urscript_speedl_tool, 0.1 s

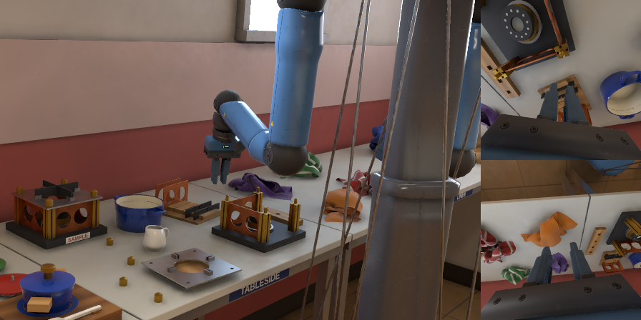R 455 385 1858, -35 91 23, -55 0 -84, 34. L -28 463 1738, -6 99 16, -95 0 -32, 16. Base. Camera 613, 2 23 97, 100 -7 0

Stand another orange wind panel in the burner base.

speedl(in_tool([0.000, 0.000, 0.000, 0.00, 0.00, 0.00]), a=5) # right
rq_move(164) # right
speedl(in_tool([-0.211, 0.122, 0.041, 0.19, 0.00, 0.93]), a=5) # left
rq_move(212) # left
set_base([0.000, 0.000, 0.00])
